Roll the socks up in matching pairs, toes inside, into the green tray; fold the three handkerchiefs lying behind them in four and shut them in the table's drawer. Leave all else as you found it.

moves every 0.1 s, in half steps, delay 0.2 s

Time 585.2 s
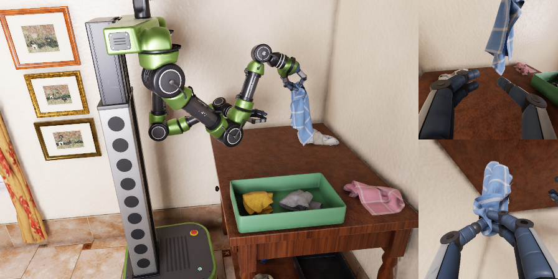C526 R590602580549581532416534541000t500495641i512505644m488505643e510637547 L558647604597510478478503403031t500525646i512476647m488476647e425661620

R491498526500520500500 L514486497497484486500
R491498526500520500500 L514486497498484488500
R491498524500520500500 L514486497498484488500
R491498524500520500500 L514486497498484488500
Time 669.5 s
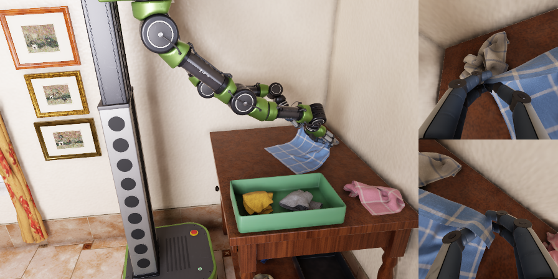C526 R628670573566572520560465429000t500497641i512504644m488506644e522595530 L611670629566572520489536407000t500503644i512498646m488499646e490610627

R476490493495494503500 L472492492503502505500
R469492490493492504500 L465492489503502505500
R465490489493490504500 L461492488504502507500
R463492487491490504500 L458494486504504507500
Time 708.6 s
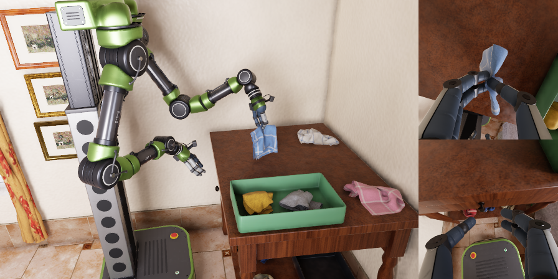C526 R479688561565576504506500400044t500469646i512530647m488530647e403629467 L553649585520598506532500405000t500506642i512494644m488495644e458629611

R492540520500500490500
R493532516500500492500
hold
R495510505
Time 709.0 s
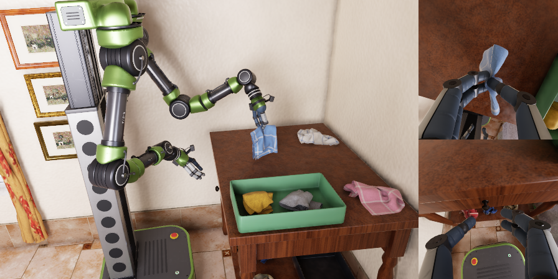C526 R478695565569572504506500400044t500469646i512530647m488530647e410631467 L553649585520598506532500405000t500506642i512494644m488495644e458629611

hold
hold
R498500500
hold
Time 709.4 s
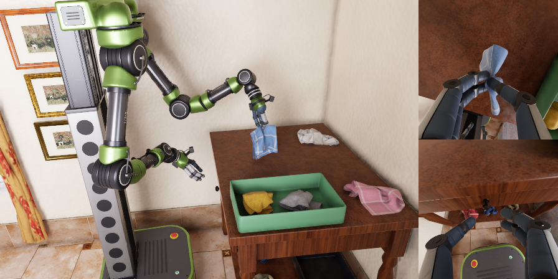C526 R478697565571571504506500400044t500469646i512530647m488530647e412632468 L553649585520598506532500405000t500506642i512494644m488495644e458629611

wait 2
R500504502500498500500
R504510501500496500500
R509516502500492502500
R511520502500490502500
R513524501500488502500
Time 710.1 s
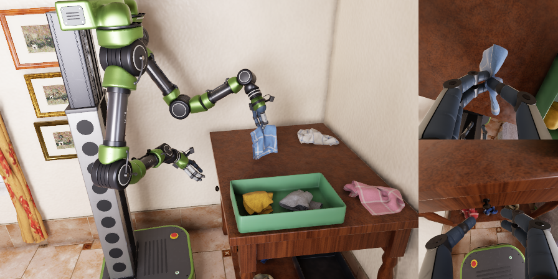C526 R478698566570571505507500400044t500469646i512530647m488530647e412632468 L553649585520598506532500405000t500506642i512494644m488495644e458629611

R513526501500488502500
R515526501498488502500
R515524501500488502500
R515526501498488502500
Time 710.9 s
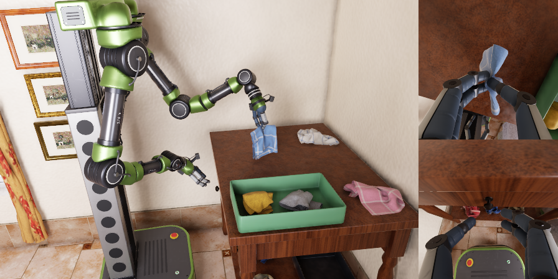C526 R483706566567573513519500402044t500469646i512530647m488530647e404633475 L553649585520598506532500405000t500506642i512494644m488495644e458629611

R502504502500496500500
hold
hold
hold
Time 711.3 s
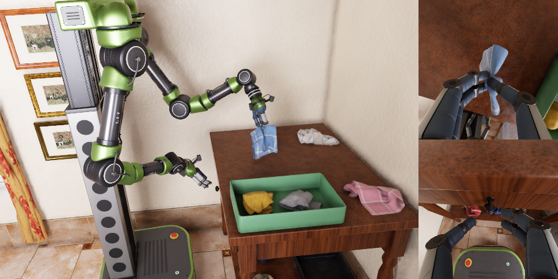C526 R484708566567573515523500403044t500469646i512530647m488530647e402633477 L553649585520598506532500405000t500506642i512494644m488495644e458629611

hold
R498500500t500501500i500499500m500499500
R500504502
R502508502502500498500
R503512504
R503514504501502496500
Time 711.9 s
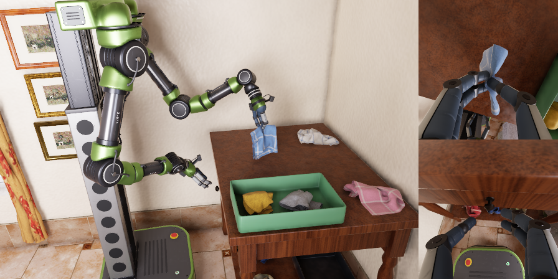C526 R484708566566573516523500403043t500470646i512529647m488529647e402633478 L553649585520598506532500405000t500506642i512494644m488495644e458629611

R505514503
R505512503
R507512503499500496500
R505512503
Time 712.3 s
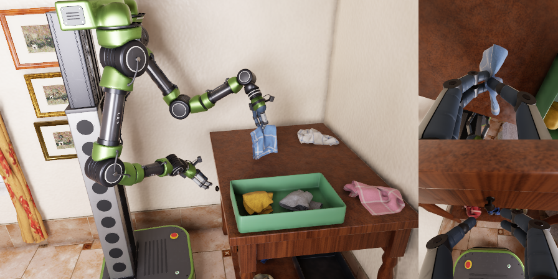C526 R485710566568572516522500403042t500470646i512529647m488529647e403634479 L553649585520598506532500405000t500506642i512494644m488495644e458629611

R505514503501500496500
R505514503
R507514503502502498500
R507512503502502498500
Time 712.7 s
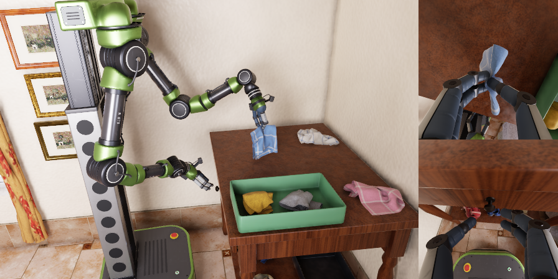C526 R486712567569571516522500403042t500470646i512529647m488529647e403635480 L553649585520598506532500405000t500506642i512494644m488495644e458629611

R507512503
R507512503501500496500
R509512502
R509512502499500496500
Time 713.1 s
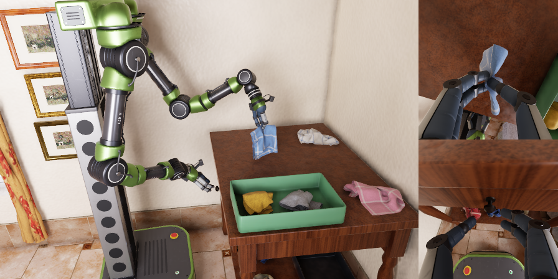C526 R487714567570570516522500402042t500470646i512529647m488529647e404635481 L553649585520598506532500405000t500506642i512494644m488495644e458629611

R509512502
R509512502
R509512502
R509510502
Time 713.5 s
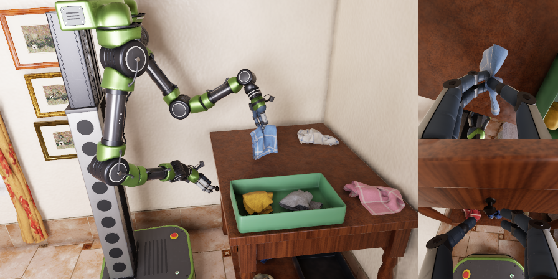C526 R489716567571569516522500402042t500470646i512529647m488529647e405636483 L553649585520598506532500405000t500506642i512494644m488495644e458629611

R511510502
R511510502
R511510504
R511510502
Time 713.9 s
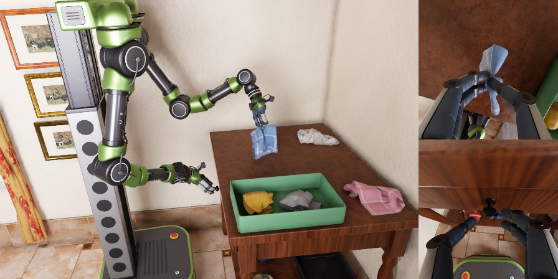C526 R490718568571569516521500402042t500470646i512529647m488529647e406637485 L553649585520598506532500405000t500506642i512494644m488495644e458629611

R511508502
R511508502502500498500
hold
hold
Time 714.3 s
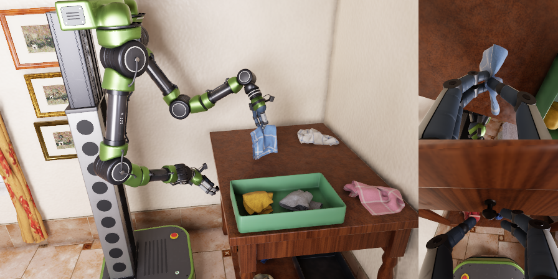C526 R492720568571569516521500402042t500470646i512529647m488529647e406637487 L553649585520598506532500405000t500506642i512494644m488495644e458629611

hold
hold
hold
Rt500501500i500499500m500499500
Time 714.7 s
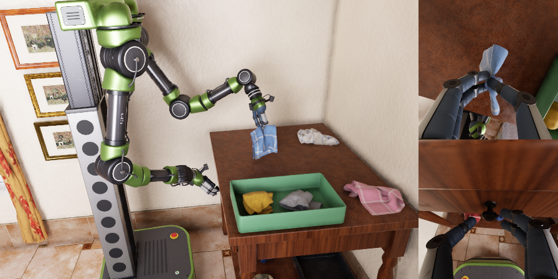C526 R493720568572568516521500402042t500470646i512529647m488529647e407638488 L553649585520598506532500405000t500506642i512494644m488495644e458629611

R502500502
R506500501t500503500i500497500m500497500
R508500500t500506498i500496499m500496499
R508500500t500502500i500498500m500498500
R506500501
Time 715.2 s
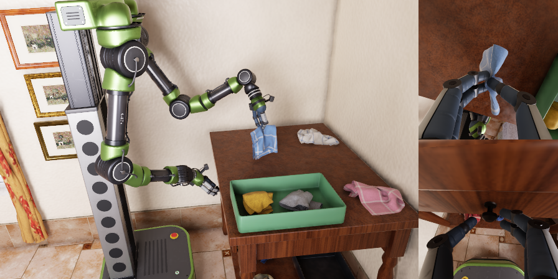C526 R494721568572568516521500402039t500472646i512527647m488527647e407638488 L553649585520598506532500405000t500506642i512494644m488495644e458629611

hold
hold
Rt500502500i500497500m500497500
Rt500506498i500496499m500496499
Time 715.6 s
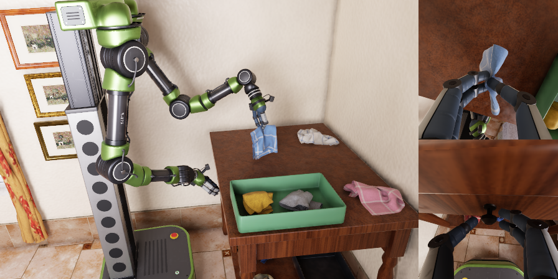C526 R495721568572568516521500402036t500473646i512526647m488526647e407638489 L553649585520598506532500405000t500506642i512494644m488495644e458629611

Rt500502500i500498500m500498500
Rt500507498i500495499m500495499
Rt500501501i500498501m500498501
Rt500505499i500496499m500496499
Rt500513496i500490497m500490497
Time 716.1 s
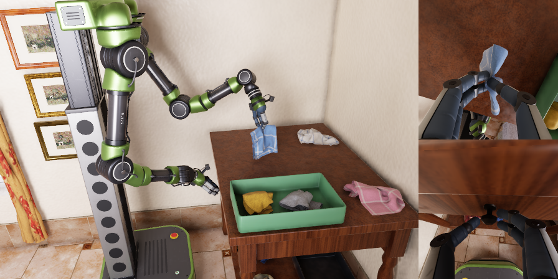C526 R495721568572568516521500402026t500478644i512522646m488522646e407638489 L553649585520598506532500405000t500506642i512494644m488495644e458629611

Rt500521491i500484494m500484494
Rt500516493i500487495m500489496
Rt500518492i500485495m500487496
Rt500520490i500483493m500485494
Rt500523488i500480492m500482493
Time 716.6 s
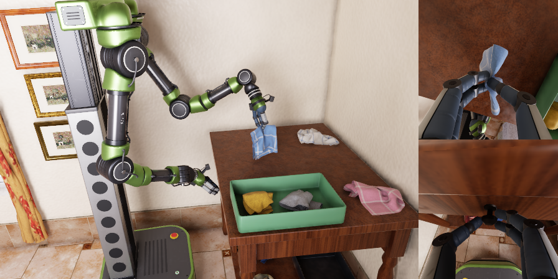C526 R495721568572568516521501402020t500482643i512519645m488518645e407638490 L553649585520598506532500405000t500506642i512494644m488495644e458629611

R498498498t500526487i500478491m500480492
Rt500525487
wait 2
R496498499498500500500
R493498497
R491498498
R489498498500500500500
R485498497
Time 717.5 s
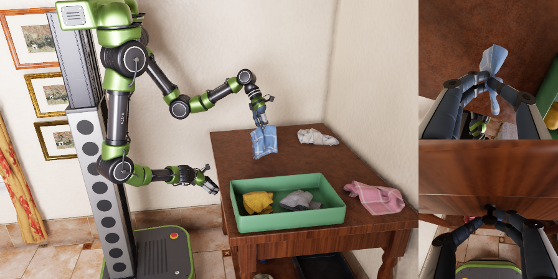C526 R495721568572568516521500402019t500482643i512519645m488518645e407638490 L553649585520598506532500405000t500506642i512494644m488495644e458629611

R481498498
R475498497
R469498496
R462500496
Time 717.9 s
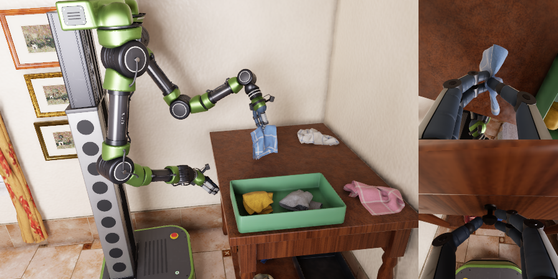C526 R495721569572568515521500402020t500482643i512520646m488518646e407638489 L554650585520598506532500405000t500506642i512494644m488495644e458629611

R460500494t500525487i500476490m500479491
R465502497t500520490i500475490m500491497
R468500503t500508498
R500500502500500500500t500504501i500484494m500494499
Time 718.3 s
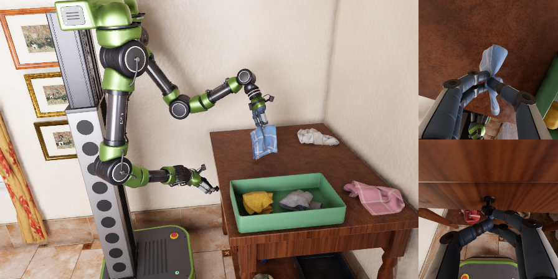C526 R490720567572568515521500402000t500501634i512514644m488503640e407637486 L553649584520598506532500405000t500506642i512494644m488495644e458629611

Rt500506499i500490497m500492497
Rt500508497i500489496m500490496
Rt500510495i500487494m500488495
Ri500487494m500488495
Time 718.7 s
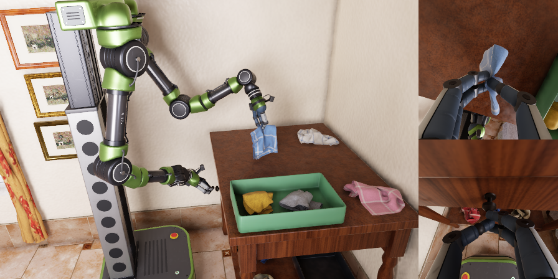C526 R489721567572568515521500402000t500502637i512504642m488504642e407637485 L553650585520598506532500405000t500506642i512494644m488495644e458629611

Rt500484508i500510504m500510505
Rt500483508m500511505
Rt500484507
Ri500508503
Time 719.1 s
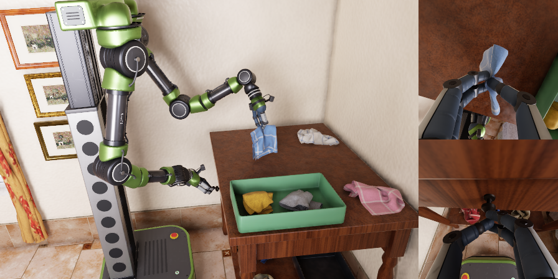C526 R490721567572568515521500402000t500498640i512506644m488506644e407637485 L553649585520598506532500405000t500506642i512494644m488495644e458629611

Ri500508503
Ri500508503
Rt500501500i500508503m500500499
Rt500501500i500509503
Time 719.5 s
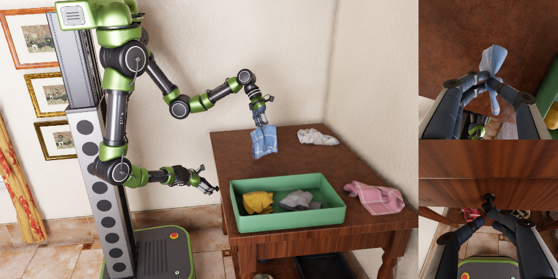C526 R489721567572568515521500402009t500485645i512509645m488513647e407637485 L553649585520598506532500405000t500506642i512494644m488495644e458629611

Ri500510504
hold
Ri500511504m500500501
Ri500511504
hold
Rt500498501i500514504m500501500
R497496505502500498500t500490501i500524503m500510500
R491492508503500495500t500485500i500532501m500515499
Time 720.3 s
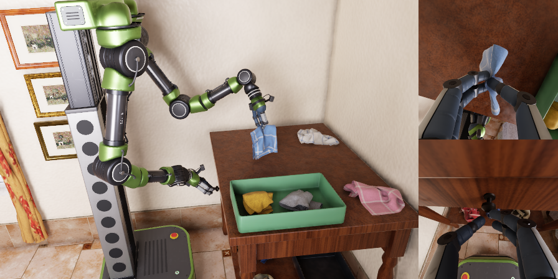C526 R489721567572568515521500402009t500486645i512510646m488513647e407637485 L553649585520598506532500405000t500506642i512494644m488495644e458629611

R488490513507502493500i500533501m500513500
R482490514507502493500i500509499
R478494513506504491500i500493499
R477498507504506489500i500488499
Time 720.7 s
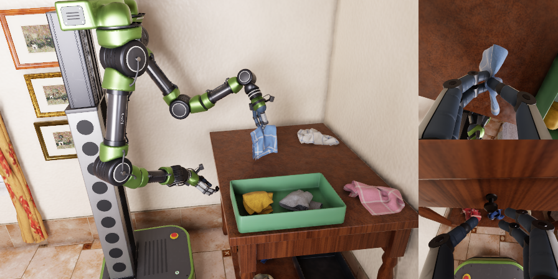C526 R488720568573566516520502402044t500472646i512540648m488526647e407637484 L553650585520598506532500405000t500506642i512494644m488495644e458629611

R479504496500508488500
R483508485495510487500i500495500
R488510482495510487500
R493508487497508484500
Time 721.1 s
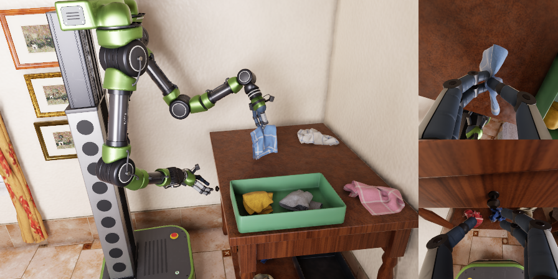C526 R485719569577561516518503402041t500471645i512530647m488528647e410637481 L553649585520598506532500405000t500506642i512494644m488495644e458629611

R499504494500506480500
R500502500501506475500
R500500502503506473500
R503500504503504473500
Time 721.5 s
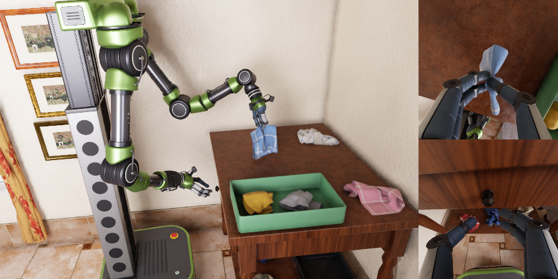C526 R485721567583554511513500401040t500471645i512528647m488528647e414637480 L553649585520598506532500405000t500506642i512494644m488495644e458629611

R503500504502504471500
R503500504502504471500
R501500504504506471500
R502500502505506473500
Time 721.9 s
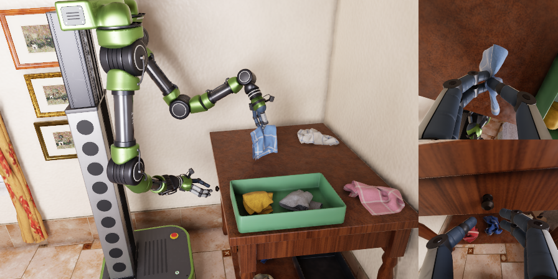C526 R485721567590542509511499401040t500471645i512528647m488528647e419638483 L553649585520598506532500405000t500506642i512494644m488495644e458629611

R502500502505506473500
R502502502502504471500
R503502504503504473500
R502500502501504475500
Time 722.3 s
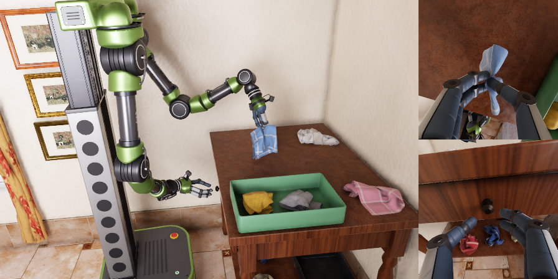C526 R486720567596527507508500400040t500471645i512528647m488528647e422640489 L553649585520598506532500405000t500506642i512494644m488495644e458629611

R500500502501504484500
R500498502500502490500
hold
hold
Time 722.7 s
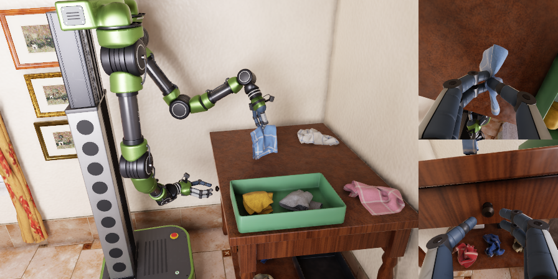C526 R487720568599515506506500400040t500471645i512528647m488528647e424642497 L553649585520598506532500405000t500506642i512494644m488495644e458629611

hold
R498500498
hold
Rt500501500i500499500m500499500
R502500500
R506500501
R511502502
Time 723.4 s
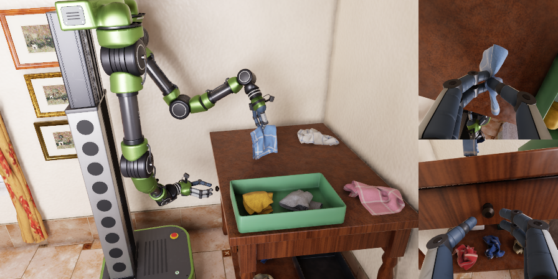C526 R487720568599514506506500400039t500471645i512527647m488528647e425642498 L553649585520598506532500405000t500506642i512494644m488495644e458629611

R513502501
R515502501
R515502501
R515500503
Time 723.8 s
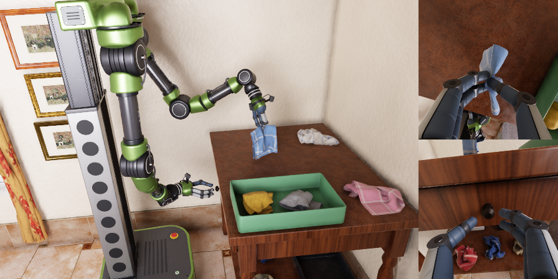C526 R489721568599514506506500400038t500472645i512527647m488527647e424642499 L553649585520598506532500405000t500506642i512494644m488495644e458629611

R515500501
R515500501
R515502501i500499500m500499500
R515502501t500501500
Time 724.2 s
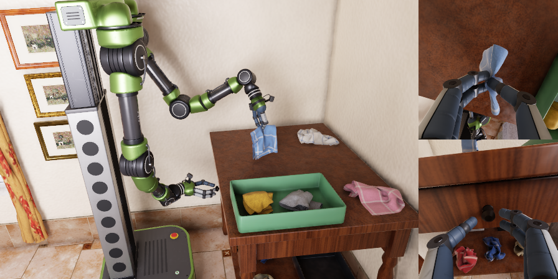C526 R491721568599514506506500400038t500472645i512527647m488527647e424642500 L553649585520598506532500405000t500506642i512494644m488495644e458629611

R515500501
R515500501
R515500501
R515500501
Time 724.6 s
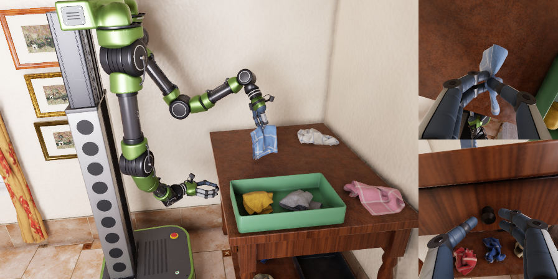C526 R494721568599514506506500400037t500472645i512526647m488526647e424642502 L553649585520598506532500405000t500506642i512494644m488495644e458629611

R513500501
R513500501
hold
hold
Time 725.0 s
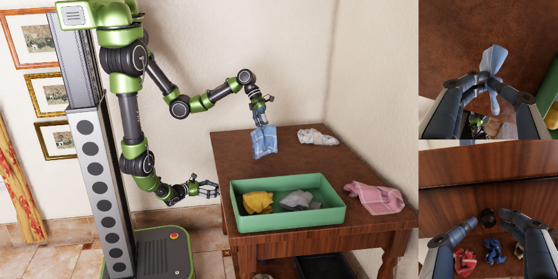C526 R496722568599514506506500400037t500473645i512526647m488526647e424642503 L553649585520598506532500405000t500506642i512494644m488495644e458629611

hold
R500498500
hold
hold
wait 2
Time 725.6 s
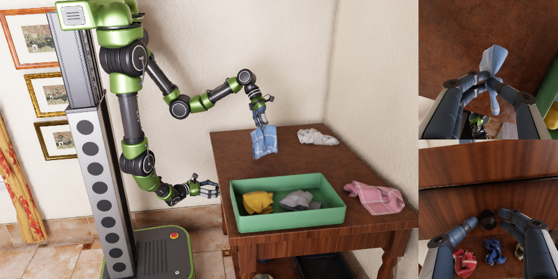C526 R497722568599514506506500400037t500473645i512526647m488526647e424642503 L553649585520598506532500405000t500506642i512494644m488495644e458629611

Rt500503500i500497500m500497500
Rt500507498i500494498m500494498
Rt500503500i500497500m500497500
Rt500508497i500493498m500493498
Rt500501501i500498501m500498501
Rt500505499i500497499m500497499
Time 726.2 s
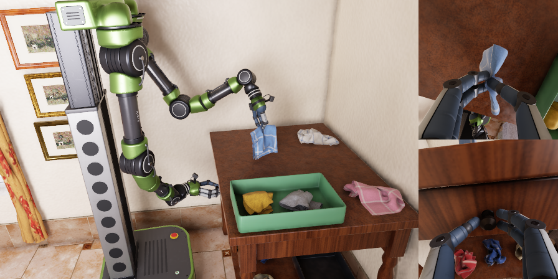C526 R497722568599514506506500400028t500477645i512522646m488522646e424642503 L553649585520598506532500405000t500506642i512494644m488495644e458629611

Rt500512496i500492498m500492498
Rt500518492i500487495m500487495
Rt500521491i500486495m500485495
Rt500525488i500484493m500482492
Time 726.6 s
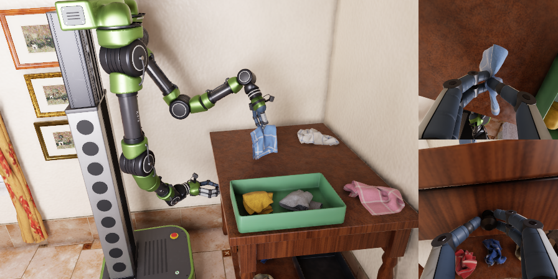C526 R497721569599514506506500400020t500480644i512517645m488518645e424642503 L553649585520598506532500405000t500506642i512494644m488495644e458629611

Rm500481492
Rt500525487i500484493
Rt500527487i500482493m500478491
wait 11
R498498500
hold
hold
Rm500477490
R498498500
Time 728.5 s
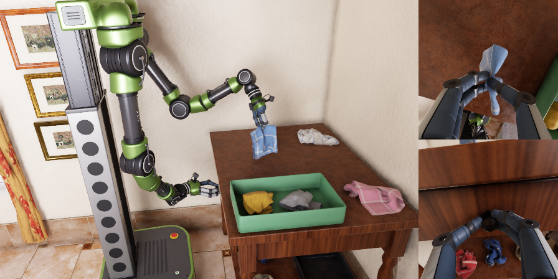C526 R498721569599514506506500400016t500483643i512513645m488518645e424642504 L553649585520598506532500405000t500506642i512494644m488495644e458629611

hold
Ri500484492m500473488
Rt500522489i500488495m500473488
hold
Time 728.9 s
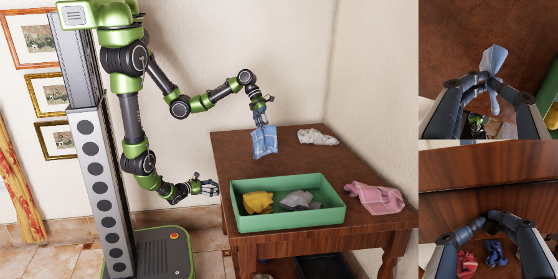C526 R499721570599514506506500400005t500489641i512507642m488516645e424642504 L554650585520598506532500405000t500506642i512494644m488495644e458629611

Rt500522488i500488495m500478491
Rt500518491i500490496m500482493
R484504491t500507497i500496499m500493498
R481506490t500499500i500501500m500500499
R481506490t500498499i500502499m500501499
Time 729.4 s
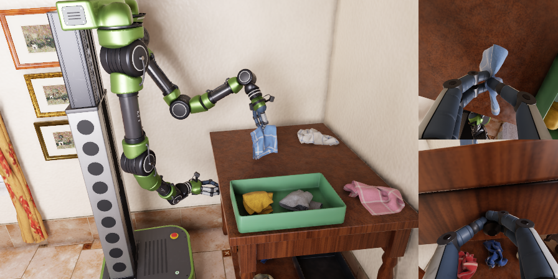C526 R499721570599514506506500400002t500490642i512504642m488514645e424642504 L553650585520598506532500405000t500506642i512494644m488495644e458629611

Rt500498499i500503499m500502499
Rt500499499i500503499m500502499
R489504494t500496500i500510501m500505500
Rt500494501i500513501m500506500
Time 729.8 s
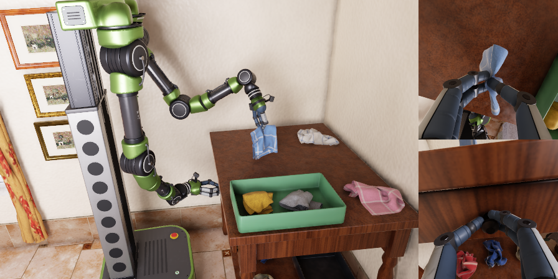C526 R498721569599513506506500400013t500484643i512509644m488518646e424642504 L553649585520598506532500405000t500506642i512494644m488495644e458629611

Rt500493502i500513502
Rt500494502i500510502m500502501
Rt500497501i500503501
Rt500501500i500499500m500499500
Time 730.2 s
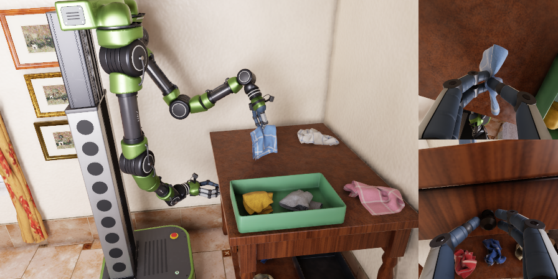C526 R497722568599514506506500400029t500477645i512522645m488524646e424642503 L553649585520598506532500405000t500506642i512494644m488495644e458629611

Rm500499500
Ri500498500
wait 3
R500500502
R505500503502500500500
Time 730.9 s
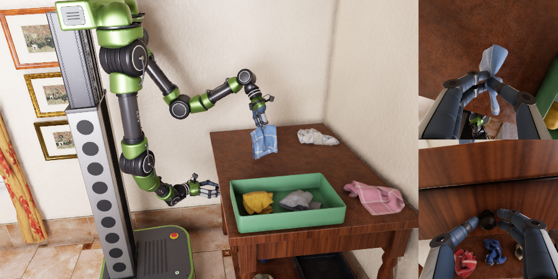C526 R497722568599514506506500400031t500475645i512524646m488524647e424642503 L553649585520598506532500405000t500506642i512494644m488495644e458629611

R507500505
R509500504
R507500503
R506500501
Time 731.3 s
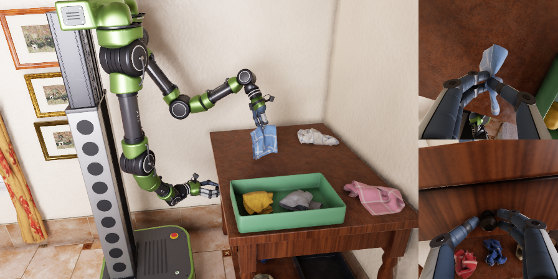C526 R498722569599514506506500400031t500475645i512524646m488524647e424642504 L553649585520598506532500405000t500506642i512494644m488495644e458629611

R498498500
hold
hold
Ri500500501
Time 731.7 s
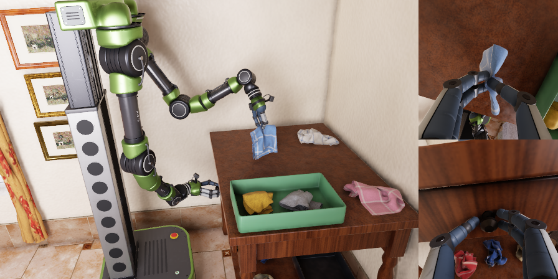C526 R498722569599514506505501400031t500475645i512523646m488524647e424642505 L553649585520598506532500405000t500506642i512494644m488495644e458629611

hold
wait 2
R498500500t500503500i500497500m500497500
R496500501t500506499i500495499m500495499
Rt500516494i500487496m500488496
